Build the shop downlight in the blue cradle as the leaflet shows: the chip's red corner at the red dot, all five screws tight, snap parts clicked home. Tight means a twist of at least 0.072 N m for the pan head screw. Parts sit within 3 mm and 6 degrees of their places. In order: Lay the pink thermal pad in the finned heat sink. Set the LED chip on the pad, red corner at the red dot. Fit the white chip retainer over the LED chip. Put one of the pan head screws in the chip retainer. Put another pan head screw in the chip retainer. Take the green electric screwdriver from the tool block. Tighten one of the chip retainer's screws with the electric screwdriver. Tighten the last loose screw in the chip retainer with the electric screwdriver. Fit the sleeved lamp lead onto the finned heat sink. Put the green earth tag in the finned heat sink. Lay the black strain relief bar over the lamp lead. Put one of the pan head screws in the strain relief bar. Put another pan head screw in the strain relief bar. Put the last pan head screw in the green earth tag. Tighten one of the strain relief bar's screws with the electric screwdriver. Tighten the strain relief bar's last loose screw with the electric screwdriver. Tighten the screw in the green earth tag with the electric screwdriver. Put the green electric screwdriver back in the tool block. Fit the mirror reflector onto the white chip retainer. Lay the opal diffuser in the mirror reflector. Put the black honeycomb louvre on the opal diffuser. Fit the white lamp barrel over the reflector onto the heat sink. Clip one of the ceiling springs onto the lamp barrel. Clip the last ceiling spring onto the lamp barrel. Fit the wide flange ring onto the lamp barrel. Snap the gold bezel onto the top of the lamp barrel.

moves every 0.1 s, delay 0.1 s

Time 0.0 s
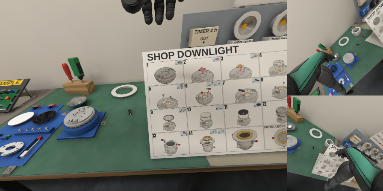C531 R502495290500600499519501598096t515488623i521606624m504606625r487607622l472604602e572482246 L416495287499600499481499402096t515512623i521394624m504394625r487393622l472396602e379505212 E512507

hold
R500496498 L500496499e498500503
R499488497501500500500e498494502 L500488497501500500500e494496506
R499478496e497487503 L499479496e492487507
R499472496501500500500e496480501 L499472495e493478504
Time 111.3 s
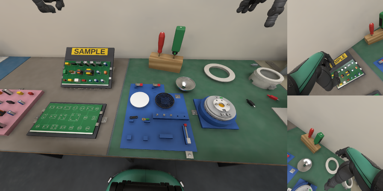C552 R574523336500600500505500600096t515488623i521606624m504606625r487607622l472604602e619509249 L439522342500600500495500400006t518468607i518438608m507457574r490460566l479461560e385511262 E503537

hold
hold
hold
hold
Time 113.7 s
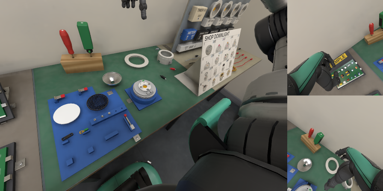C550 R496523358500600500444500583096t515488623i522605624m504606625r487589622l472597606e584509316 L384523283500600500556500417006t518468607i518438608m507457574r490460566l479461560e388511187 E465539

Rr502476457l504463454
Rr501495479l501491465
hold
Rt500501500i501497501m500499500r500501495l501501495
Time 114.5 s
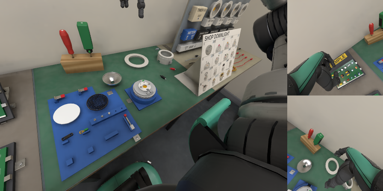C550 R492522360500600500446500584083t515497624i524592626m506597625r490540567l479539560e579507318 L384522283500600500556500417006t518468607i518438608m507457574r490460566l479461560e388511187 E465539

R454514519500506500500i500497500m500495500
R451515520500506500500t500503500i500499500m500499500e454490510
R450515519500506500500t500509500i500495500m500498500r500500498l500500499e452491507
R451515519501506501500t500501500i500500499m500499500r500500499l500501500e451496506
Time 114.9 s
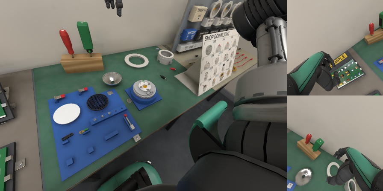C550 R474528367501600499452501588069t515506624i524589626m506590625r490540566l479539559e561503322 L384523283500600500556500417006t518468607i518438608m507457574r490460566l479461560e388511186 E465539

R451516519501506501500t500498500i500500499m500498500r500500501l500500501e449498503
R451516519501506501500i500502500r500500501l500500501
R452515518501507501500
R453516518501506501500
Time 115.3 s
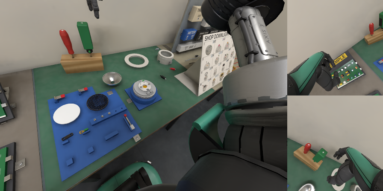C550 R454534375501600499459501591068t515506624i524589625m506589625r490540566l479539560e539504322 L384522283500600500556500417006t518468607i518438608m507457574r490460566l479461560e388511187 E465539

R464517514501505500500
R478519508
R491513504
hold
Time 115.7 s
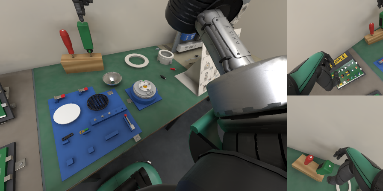C550 R442540379501600499465501594068t515505624i524589625m506588625r490540566l479539560e527507320 L384523283500600500556500417006t518468607i518438608m507457574r490460566l479461560e389511187 E465539

hold
R500500499
hold
R500500500
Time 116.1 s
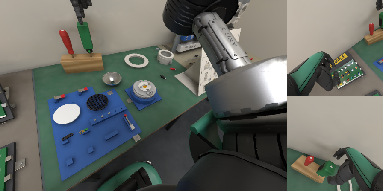C550 R441542380501600500465500594068t515505624i524589625m506588625r490540566l479539560e526508320 L384522283500600500556500417006t518468607i518438608m507457574r490460566l479461560e388511187 E465539

hold
hold
hold
R502508500500501500500
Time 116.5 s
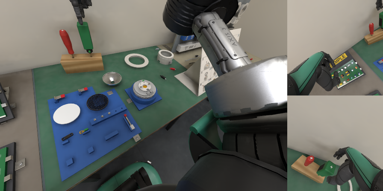C550 R441542380500600500465500594068t515505624i524589625m506588625r490540566l479539560e526508320 L384523283500600500556500417006t518468607i518438608m507457574r490460566l479461560e388511187 E465539

R503517501
R503524501500501500500
R501524500e505506504
R500522499e503505503
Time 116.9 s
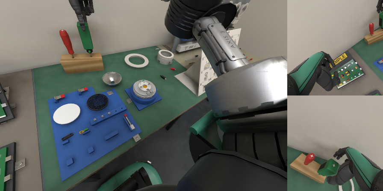C550 R442550380501600500466500594068t515505624i524589625m506588625r490540566l479539560e528510322 L384523283500600500556500417006t518468607i518438608m507457574r490460566l479461560e388511186 E465539

R500516499
R500510500
R500505500
R500502500
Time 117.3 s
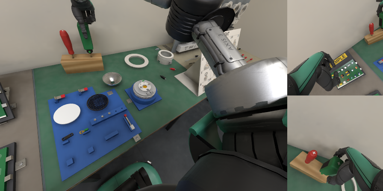C550 R442555380500600500466500594068t515505624i524589625m506588625r490540566l479539560e529512323 L384523283500600500556500417006t518468607i518438608m507457574r490460566l479461560e388511187 E465539

hold
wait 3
Rt500502500i500497500m500497500
Rt500505500i500495500m500495500
Ri500495500m500495500
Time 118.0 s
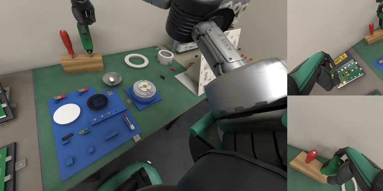C550 R442556380501600500466500594066t515506624i524587625m506587625r490540566l479539560e529512323 L384523283500600500556500417006t518468607i518438608m507457574r490460566l479461560e388511187 E465539

Rt500504500i500495500m500495500
Rt500504500i500495500m500495500
Rt500504500i500495500m500495500
Rt500504500i500495500m500495500
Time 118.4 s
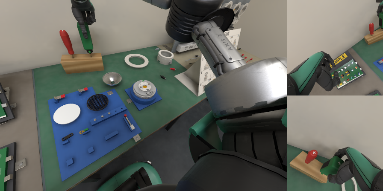C550 R442556380501600500466500594054t515512624i524581625m506580625r490540566l479539560e529512323 L384523283500600500556500417006t518468607i518438608m507457574r490460566l479461560e388511187 E465539

Rt500504500i500495500m500495500
Rt500504500i500495500m500495500
Rt500504500i500495500m500495500
Rt500504500i500495500m500495500
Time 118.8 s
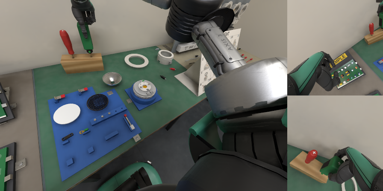C550 R442556380501600500466500594042t515517624i524574625m506573625r490540566l479539560e529512323 L384523283500600500556500417006t518468607i518438608m507457574r490460566l479461560e388511187 E465539

Rt500504500i500495500m500495500
Rt500501500i500499500m500499500
Rt501512498i499496499m500496498r500500498l500500499
Rt501523495i499491498m500491497r500500497l501500497
Rt502530492i499487497m500487495r500500497
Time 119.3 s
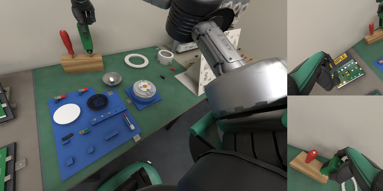C550 R442556380501600500466500594038t515518624i523571625m506571625r490540565l478539559e529512323 L384523283500600500556500417006t518468607i518438608m507457574r490460566l479461560e388511187 E465539

Rt502528492i499486496m500486495r500500497l501501497
Rt502529492i498484496m500484495r500500497
Rr500500497l501500498
Ri498485496m499485495r500500497l500500498
hold
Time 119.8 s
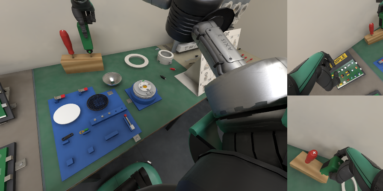C550 R442556380501600500466500594036t515519624i524570625m507571625r490540561l479540555e529512323 L384523283500600500556500417006t518468607i518438608m507457574r490460566l479461560e388511187 E465539

Rr500501497l500500498
hold
Rr500501498l500501498
hold
R500499499
Rt503530492r499501499l500501499
hold
R500499500
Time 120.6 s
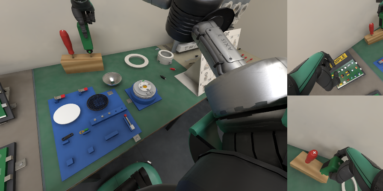C550 R442556380501600500466500594036t515519624i524570625m506571625r490542556l478542551e529512323 L384523283500600500556500417006t518468607i518438608m507457574r490460566l479461560e388511186 E465539

Rr500502499
R500495500
R500488500
R500478499
R500468499
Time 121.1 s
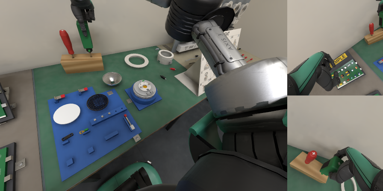C550 R442553380501600500466501594036t515519625i524570625m506571625r490543556l478542551e529512322 L384523283500600500556500417006t518468607i518438608m507457574r490460566l479461560e388511186 E465539

R501461499
R501459499
R501457499
R501451499e484481485
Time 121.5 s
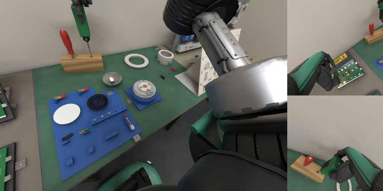C550 R442536380500600500466500594036t515519625i524570625m506571625r490543556l478542551e525506319 L384523283500600500556500417006t518468607i518438608m507457574r490460566l479461560e388511186 E465539

R504446497e486480483
R512445493e495480487
R523452486500499501500e518479496
R536464481e542481505
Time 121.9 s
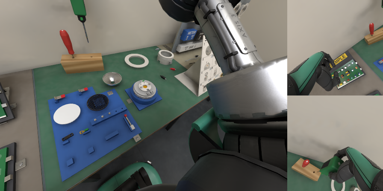C550 R446516378500600500465500594036t515519625i524570625m506571625r490543556l478542551e524498315 L384523283500600500556500417006t518468607i518438608m507457574r490460566l479461560e389511187 E465539

R545474477500498500500e556485508
R549479474
R550486472499498500500
R549489472499498500500
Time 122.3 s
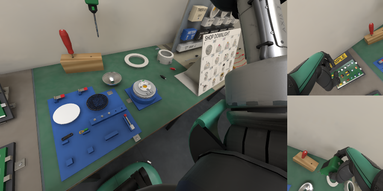C550 R462508369500600501464499593036t515519625i524570625m506571625r490543556l478542551e541493317 L384522283500600500556500417006t518468607i518438608m507457574r490460566l479461560e388511186 E465539

R550496472499498500500e556505499
R551503472499498499500e555510497
R550510473499498499500e553515496
R548516474499498499500e551520494
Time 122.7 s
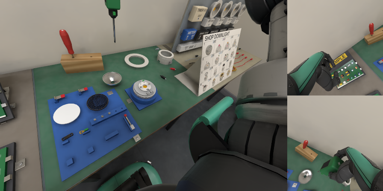C550 R484508357499600500461499592036t515519625i524570625m506571625r490543556l478542551e569498317 L384523283500600500556500417006t518468607i518438608m507457574r490460566l479461560e388511186 E465539

R546522474499498500500e549524492
R545527475499498500500e547529490
R543529476499498500500e545532487
R543531477500498499500e542534484
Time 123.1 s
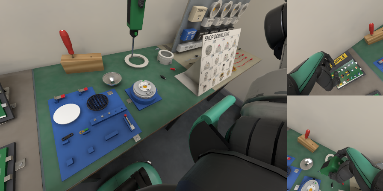C550 R502518347499600500458499591036t515519625i524570625m506571625r490543556l478542551e589509313 L384523283500600500556500417006t518468607i518438608m507457574r490460566l479461560e388511186 E465539

R541532478500498499500e540536481
R539532479
R530530483499499499500
R518527489
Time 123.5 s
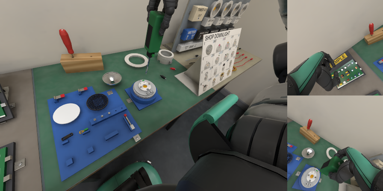C550 R517531339499600501457499590036t515519625i524570625m506570625r490543556l478542551e603523305 L384522283500600500556500417006t518468607i518438608m507457574r490460566l479461560e388511187 E465539

R507519495
R502510498
hold
hold
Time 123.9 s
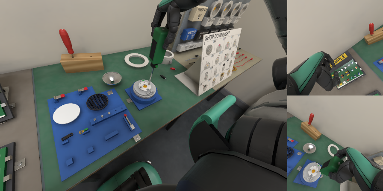C550 R520536337500600500456500590036t515519625i524570625m506571625r490543556l478542551e606527302 L384522283500600500556500417006t518468607i518438608m507457574r490460566l479461560e388511186 E465539

hold
Lt503498501i499497501m500500501
Lt524486502i498480509m499498517r500501505l500500501
Lt541470495i500449508m497474544r499491535l500500514
Lt542454481i505436496m497422544r494449554l492478540
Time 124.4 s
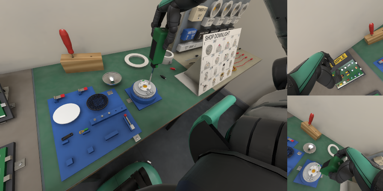C550 R520536338500600500456500590036t515519625i524570625m506571625r490543556l478542551e606526303 L384522283500600500556500417007t542456609i516415618m505453596r490461577l479462564e388511186 E465539

Lt522448470i507443480m499395508r493405531l482437537
Lt495454469i509469481m501420483r494412500l481422511
Lt491473481l488440485
Lt496491491i503498498m501494494l497475484
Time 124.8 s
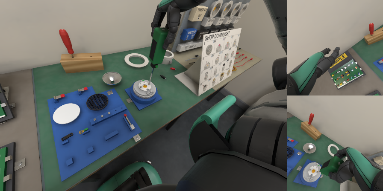C550 R520536338500600500456500590036t515519625i524570625m506571625r490543556l478542551e606526303 L384522283500600500556500417032t563402577i525359600m504352607r483368609l461393598e388511186 E465539

Lt499504506i502508507m500519513r501507505l499494495
Lt493513515i502517515m500576519r503554516l503522514
Lt483518519i503522517m501605482r506594489l512566510
Lt477518514i501522514m501582445r506584449l518580477
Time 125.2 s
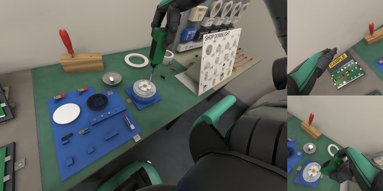C550 R520536338500600500456500590036t515519625i524570625m506571625r490543556l478542551e606526303 L384522283500600500556500417005t555406585i528370610m504402626r485398621l462394598e388511186 E465539

Lt482511506m501534443r503543443l513554453
Lt489506502i500509504m500504472r501508468l508517462
Li500504502m500500492r501500492
Lt499502500r500499494l501499495
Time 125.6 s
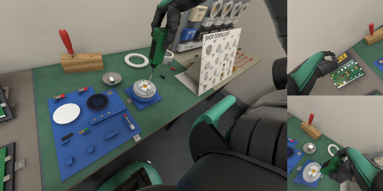C550 R520536338500600500456500590036t515519625i524570625m506571625r490543556l478542551e606526303 L384522283500600500556500417000t533420595i529390621m505460565r490464563l478463559e388511186 E465539

L505500501500502500500l500499496
L513499505501505500500r500500498l500500498
L524504510501509500500r500500499l500500499
L536513515502514500500
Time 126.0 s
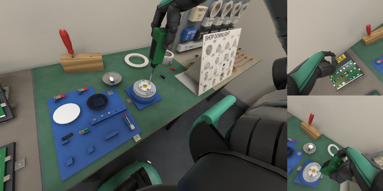C550 R520536338500600500456500590036t515519625i524570625m506571625r490543556l478542551e606526303 L387522284500600501552501415000t533422595i529390621m505460564r490463559l478463555e388511187 E465539

L544521519502517501500
L547524520502519501500e499501508
L547524520502519500500
L547524520502519500500
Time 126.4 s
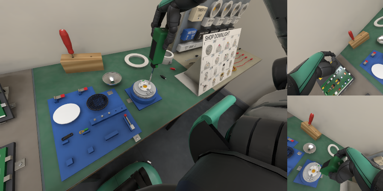C550 R519536338500600500456500590036t515519625i524570625m506571625r490543556l478542551e606527303 L405531292499600503530503405000t533422595i529390621m505460564r490463559l478462555e388512190 E465539

L548525520502519500500
L547524520503519500500
L547524520503519499500
L547524520503519499500e503503525
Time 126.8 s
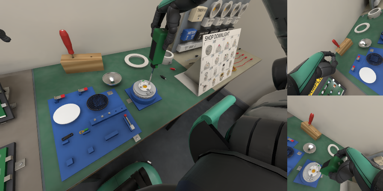C550 R519537338500600500456500590036t515519625i524570625m506571625r490543556l478542551e606527302 L424541301500600506504506400000t533422595i529390621m505460564r490463559l478462555e387514198 E465539

L547525520502518499500
L547525520502518500500
L547525521503519499500
L546525521503519499500e508510534
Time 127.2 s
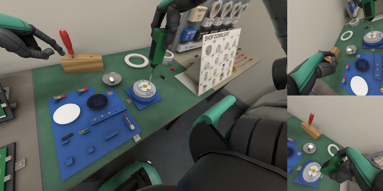C550 R519536338500600500456500590036t515519625i524570625m506571625r490543556l478542551e606527303 L443551309502600508478508403000t533422595i529390622m505460564r490463559l478462555e389516210 E465539

L546525520503519499500e511508535
L546525520502518499500
L547524521502519499500
L547525521502519499500
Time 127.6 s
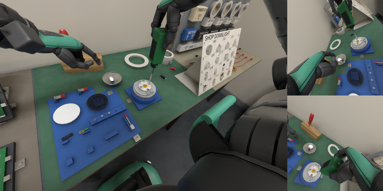C550 R519536338500600500456500590036t515519625i524570625m506571625r490543556l478542551e606526303 L462561317506599509454511412000t533422595i529390622m505460564r490463559l478462555e393519224 E465539

L546525521503519498500
L546525521503518498500e524519535
L545524521503518498500e528519535
L545523520503518499500e531521534
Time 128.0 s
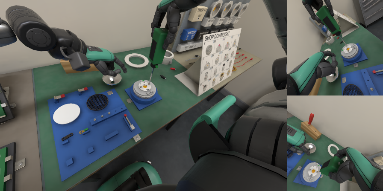C550 R519536338500600500456500590036t515519625i524570625m506571625r490543556l478542551e606527303 L482571326510599510432514428000t533422595i529390622m505460564r490463559l478462555e401527240 E465539

L539522518502516499500e529522528
L530517514502512499500
L519510509502508499500
hold
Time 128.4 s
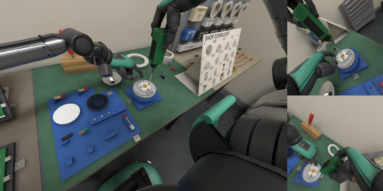C550 R519536338500600500456500590036t515519625i524570625m506571625r490543556l478542551e605527302 L496579332514599510419517443000t533422595i529390622m505460564r490463559l478462555e413535251 E465539

hold
L499499500
hold
hold
hold
